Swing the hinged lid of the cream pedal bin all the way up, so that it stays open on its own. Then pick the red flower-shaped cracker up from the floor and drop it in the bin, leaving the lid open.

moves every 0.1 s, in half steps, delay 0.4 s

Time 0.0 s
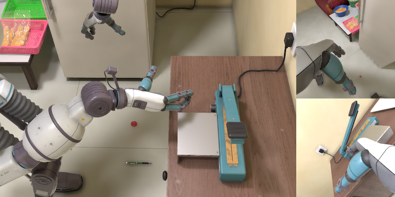C550 R507742467557522579576523439119t521486652i530630654m506630655e358773401 L444780575531593521593476471119t521513652i530370654m506370654e464636618

hold
R494500501
R484500502
R466500505
R447498508
R429504510e422484505
R417514512e404476505
R411526513e392468507
R411532515e388462510
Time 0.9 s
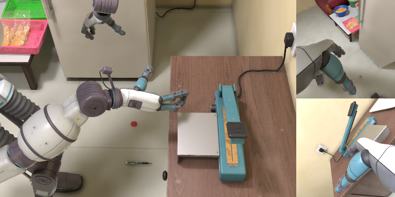C550 R502742467557522579576523439119t521486652i530630654m506630655e354772402 L444780575531593521593476471119t521513652i530370654m506370654e464636618

R415536514e389454512
R417540514e392448511
R417544512
R417544512
R423540511
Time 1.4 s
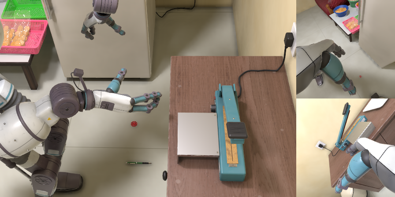C550 R478749471557522579576523439119t521486652i530630654m506630655e322763405 L444780575531593521593476471119t521513652i530370654m506370654e464636618

R431536512
R447528508
R466520505
R482512503
hold
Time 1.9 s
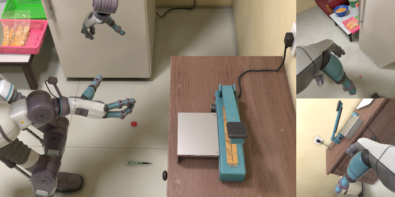C550 R457759474557522579576523439119t521486652i530630654m506630655e297747411 L443780575531593521593476471119t521513652i530370654m506370654e464636618

hold
hold
Li499500500m500502500
Li497500500m500524498
Li494500500m500554482
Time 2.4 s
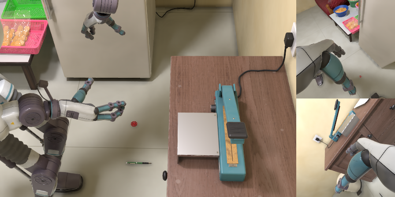C550 R452762475557521579576523439119t521486652i530630654m506630655e292743413 L444780575531593521593476471119t521513652i530370654m506370654e464636618

Li493500499m502565454
Lm503546449
Lm502519465
hold
Lm500501492
hold
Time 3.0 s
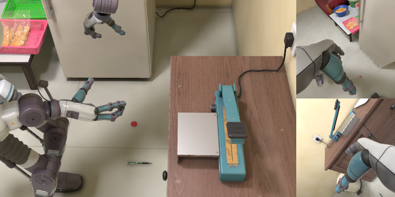C550 R452762475557521579576523439119t521486652i530630654m506630655e292743412 L444780575531593521593476471089t521514652i523373654m507436621e464636618

hold
L502502502500496498500
L506502503499492496500
L513504506499488492500
L518506510501484490500e486498514
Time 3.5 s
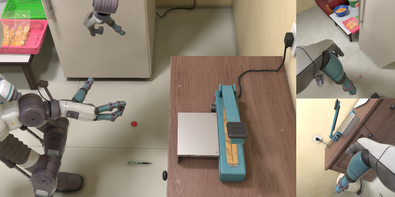C550 R452762475557521579576523439119t521486652i530630654m506630655e292743412 L444780575531593521593476471083t521514652i522374654m508446594e464636618

L522508513500478486500e482496517
L526510514498472484500e475496522
L529510518497466482500e467498527
L531512522497462480500e462502532
L536512525497458476500e456502534
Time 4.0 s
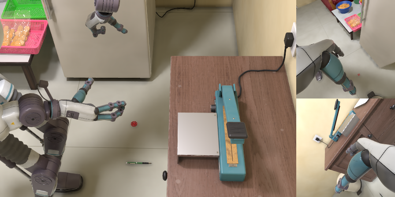C550 R452762475557521579576523439119t521486652i530630654m506630655e292743412 L447781577534591524593470481083t521514652i522374654m508446593e460636621

L540512529494454475500e450504535
L543514530494450475500e443508542
L543514532492446475500e441510541
L543516536490444473500e439512539
L544516540490440471500e431516542
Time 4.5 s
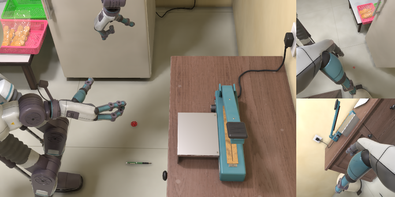C550 R452762475557521579576523439119t521486652i530630654m506630655e292743412 L456784583540584535587453514083t521514652i522374654m508446593e450636629

L544516540488436471500e425524543
L544518542484434472500e423524541
L545518544480432473500e417530540
L543518544478430473500e416536536
L541520545476430473500e416544532
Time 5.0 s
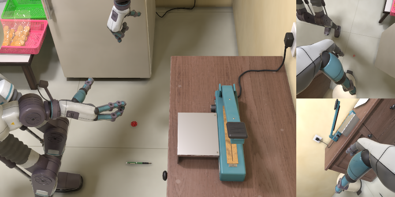C550 R452762475557521579576523439119t521486652i530630654m506630655e292743412 L466787592538578549559439553083t521514652i522374654m508446593e438639638

L538522543474430473500e413548530
L536522541470430474500e413554526
L536522539466430476500e412558522
L532524538464432477500e414568518
L531526534462432477500e415572512
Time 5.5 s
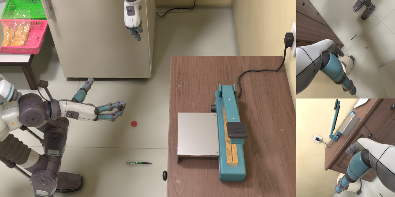C550 R452762475557521579576523439119t521486652i530630654m506630655e292743412 L478793604520581555492446584083t521514652i522375654m508446593e414649649

L529526530459434480500e418576505
L526528527457438480500e421578501
L525528523455440480500e424586494
R500500500 L523530519455444482500e428586490
L520528513453446482500e433586485
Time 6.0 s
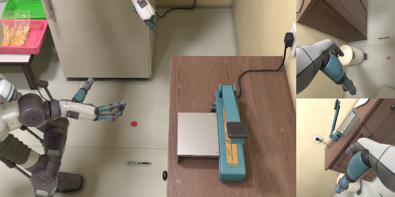C550 R452762475557521579576523439119t521486652i530630654m506630655e292743412 L486799613508592538436475573083t521514652i522375654m508446593e398661653

L517528508451450485500e439586480
L515528504451452485500e442586476
L514526500452456487500e447586471
L510528497450458487500
L509528493450462489500
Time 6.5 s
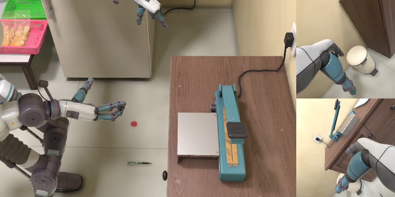C550 R452762475557521579576523439119t521486652i530630654m506630655e292743412 L493807616511599497404512526083t521514652i522375654m508446593e378685651

L509526489454466490500e467576464
L508524487456470490500e466578460
L506524483456474490500e470574460
L505522481458476492500e479564463
L503522481461480493500e483558464
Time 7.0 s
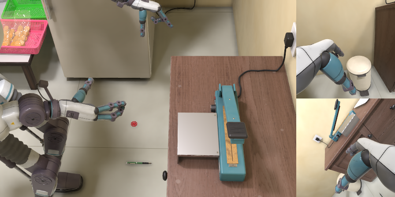C550 R452762475557521579576523439119t521486652i530630654m506630655e292743412 L497813614527590464404522484083t521514652i522375654m508446593e370701645

L505518479465482495500e485552466
L503518479467484497500e487548467
L503514481471486496500e492542469
L501514482475490495500e494536473
L502512484479492497500e495530477
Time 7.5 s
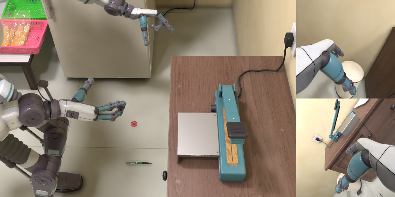C550 R452762475557521579576523439119t521486652i530630654m506630655e292743412 L499818609543568441413515454083t521514652i522375654m508446593e364718636

L502510488482492499500
L503506490486494498500
L501506492490496499500
hold
hold
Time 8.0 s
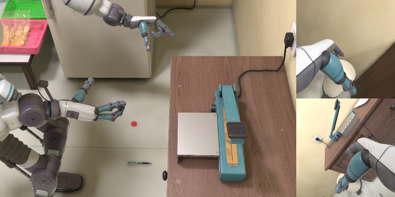C550 R452762475557521579576523439119t521486652i530630654m506630655e292743412 L500821603553549430419503441083t521514652i522375654m508446593e362729628

hold
R500502500 L498502500
R498510500e503508492 L496510501e498510498
R498520500e501516492 L496522499e498518500
R498530500500500502500e500524498 L496532499e500526502
R500536500e498530502 L498536500e503532504
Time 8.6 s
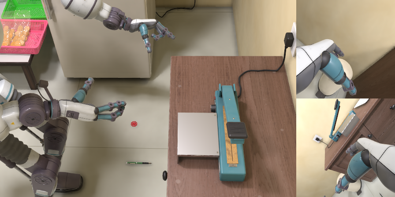C550 R452762475557521579576523439119t521486652i530630654m506630655e292743412 L501822602555544429421500439083t521514652i522375654m508446593e362731627

R500546500e498534502 L498546500498500500500e505538503
R500552500e498536502 L500552500e508542501
R500552500e501534504 L500552502e508544499
R500542500e500534502 L502542502e504538501
R500540500e500534502 L502540500e504538501
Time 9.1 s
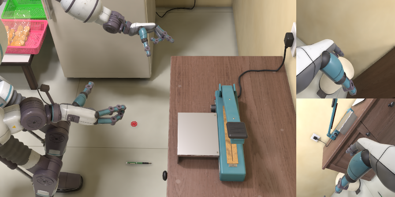C550 R451768475557522579576524439119t521486652i530630654m506630655e292747411 L500828602554545429421500439083t521514652i522375654m508446593e362736627

R500538500e500534500 L500538500e502536502
R500540500e500534502 L500540500e502538500
R500538500e500534502 L502538500e502536502
R500542500e500534502 L502542500e504538501
R500544500e502534502 L500544500e504538499
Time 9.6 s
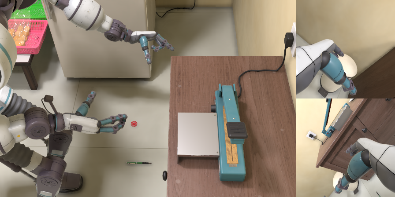C550 R451782475557522579576524439119t521486652i530630654m506630655e292758412 L499842602554544429421499439083t521514652i522375654m508446593e364749627

R500542500e502534502 L500542500e502538500
R502542500e502534502 L500542500e502538500
R502540500e502534502 L502540500e504536499
R500538500e500532500 L502538500e502536500
R500540500e500532500 L500540500e502536502
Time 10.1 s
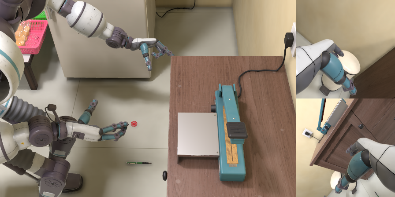C550 R451793475557522579576524439119t521486652i530630654m506630655e292768412 L500854602554544429421499439083t521514652i522375654m508446593e365759627

R500542500e500534502 L500542500e504538501
R500544500e500534502 L500544500e504540499
R500542500e500534502 L502542500e504540499
R500542500e502534502 L502542500e504538501
R502542500e502534502 L502542500e504538501
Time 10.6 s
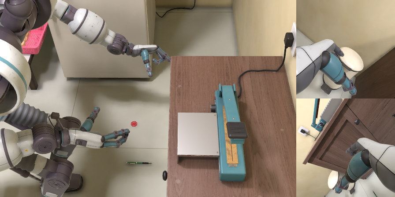C550 R452803475557522579576524439119t521486652i530630654m506630655e292775413 L500863602554544429421499439083t521514652i522375654m508446593e366767627

R502542500e502534502 L500542500e504538501
R500540500e502534502 L500540500e502538502
R500536500e500534500 L502536500e501536504
R500530500500500498500e500530500 L502528500e499532504
R500520500e500520500 L502516500500500498500e501520504
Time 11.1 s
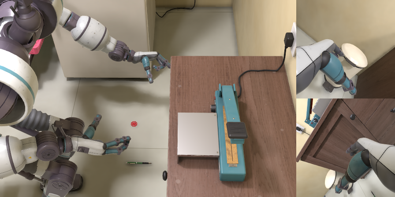C550 R452815475557522579576524439119t521486652i530630654m506630655e293784413 L500875602554544429421499439083t521514652i522375654m508446593e367777628

R500508500e500508500 Le502508502
Re498500502 L502502500
hold
hold
hold
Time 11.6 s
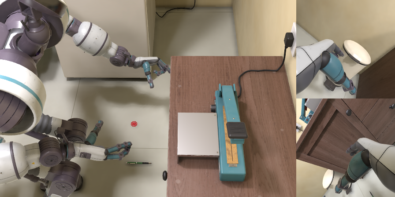C550 R452823475557521579576523439119t521486652i530630654m506630655e293792413 L501883602555544429421500439083t521514652i522375654m508446593e367785629

L502506498
L507510491
L514518482
L519522477
L524528470502500500500
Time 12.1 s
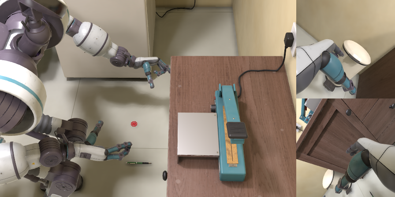C550 R452823475557521579576523439119t521486652i530630654m506630655e293792414 L501883602555544429421500439083t521514652i522375654m508446593e368786629

L526532466
L526528466
L526520466
L526514468
L524506470
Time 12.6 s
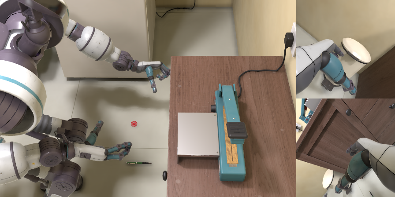C550 R452823475557521579576523439119t521486652i530630654m506630655e293792414 L505889596555544429421500439083t521514652i522375654m508446593e372794623

L519498475
L514488482
L511476490
L507466495
L506456499502498502500
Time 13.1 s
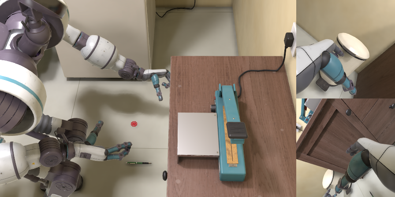C550 R452823475557521579576524439119t521486652i530630654m506630655e293792414 L512892587555544429421500439083t521514652i522375654m508446593e375800618

L510448497502498502500i501494498
L516438496502498502500i501493498
L520428495504496501500i501492497
L522418495506496503500i501493498
R500500500 L525412494505496503500i501495498
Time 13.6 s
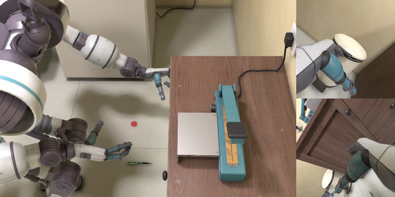C550 R452823475557521579576524439119t521486652i530630654m506630655e293792413 L514886585555545430421500439083t521514652i521376654m508446593e372799618

L534412495505496503500
L540414494505496503500
L546414494505496503500
L551418493506496503500
L557424492506496503500i500501501e540526486
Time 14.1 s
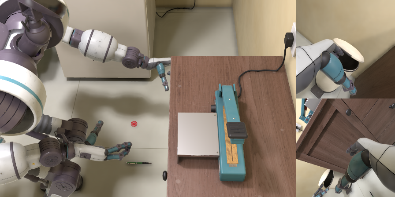C550 R452823475557521579576523439119t521486652i530630654m506630655e293792414 L519866584556549433423500436086t521514652i522369652m508446593e364800616

L564428493505496503500e553524490
L570432494505494503500i500502501e566522493
L576436491505494503500e576520491
L579444491506496503500i501501500e584520492
L582452493506496503500i501501500e589518489
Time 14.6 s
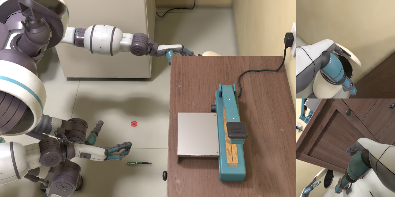C550 R452823475557521579576523439119t521486652i530630654m506630655e293792414 L534843582556555438426500433087t521514652i521368652m508446593e371807610

L586460492505496505500
L587464490505496505500
L587472490505496503500
L584478492505496503500i501500500
L576484493505496503500i501501500
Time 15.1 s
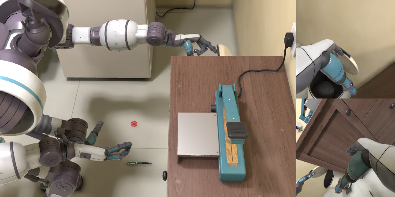C550 R452823475557521579576523439119t521486652i530630654m506630655e293792414 L552829580557559443429500430085t521514652i522370652m508446593e389811609

L564490495504496501500i500503501e568500482
L546494496502496502500i500505502e548498485
L532496498i500500501e535500487
L520498497502498500500i500497499e521500491
L512502498e511502494
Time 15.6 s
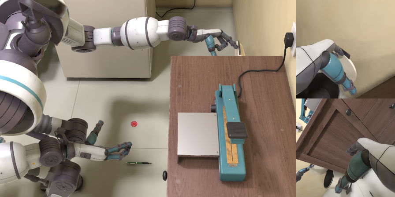C550 R452823475557521579576523439119t521486652i530630654m506630655e293792414 L575822578556563446431500427085t521514652i522371652m508446593e414813604

hold
hold
Li500497500
hold
Li500496499
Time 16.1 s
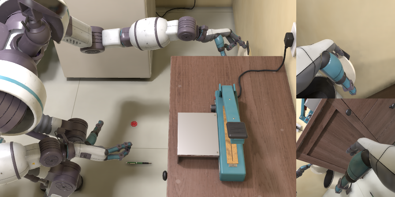C550 R452823475557521579576523439119t521486652i530630654m506630655e293792414 L583821577557564449433501426084t521514652i521373653m508446593e422812601

hold
L500502500t500498501i500505502
L490500501t500495501i500510501
L478498501t500492501i500513501
L456496504t500490501i500512500
L436498505500500502500t500489501i500510500
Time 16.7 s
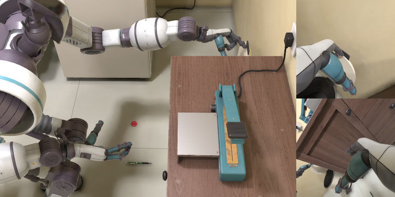C550 R452823475557521579576523439119t521486652i530630654m506630655e293792414 L583821577557564449433501426084t521514652i521372653m508446593e422813601

L420510505501498504500i500510499
L412526506501494504500i501510493
L410550509501488508500t500498498i502510488e413518488
L414566508504484512500t500495499i501505492e420522475
L417574510504482514500t500491500i501503493e424526462
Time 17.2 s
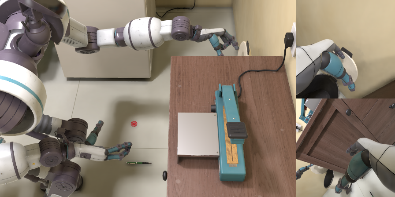C550 R452823475557521579576524439119t521486652i530630654m506630655e293792413 L574821578557565449433500426064t522502655i521390655m508446593e414813603

L419580509504480514500t500491498e427528454
L419580509506480513500t500490492
L418582507506480513500t501493491i500500499
L418582507504480514500
L421582509504480514500t501496492e438516448
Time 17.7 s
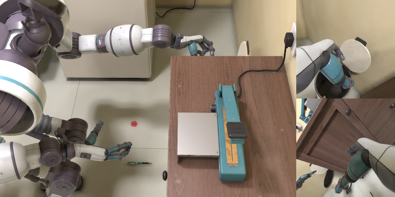C550 R452823475557521579576524439119t521486652i530630654m506630655e293792413 L549836581557571458444497418046t522491653i523404642m508446593e388820596

L421582509506480513500t499496500i500504499m500500498e441512452
L419582509506480513500t500500499i500500499m500500499
L419584509504482514500t501500497i500499500
L419582509504484512500m500500501
L419582509504484512500t500499497e447502451
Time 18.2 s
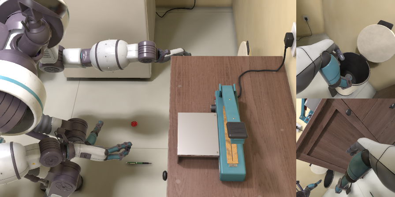C550 R452823475557521579576524439119t521486652i530630654m506630655e293792413 L528857585555579472460495409034t523480641i523405640m508446593e370824583

L421580509506484511500e449498455
L421580511505486509500e453498456
L419582509503486510500e453496454
L419582511503486510500e457488482
L421580511503488508500e462482503
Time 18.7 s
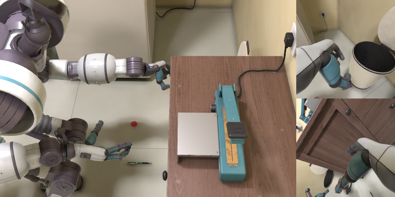C550 R452823475557521579576524439119t521486652i530630654m506630655e293792414 L506879588550585483475495403033t523479639i523405640m508446593e355825570

L421580511503490508500e463486493
L421578511503490508500e466488491
L419580509503490506500e470484504
L419580511501490506500e474486502
L419580511501492506500e479490491
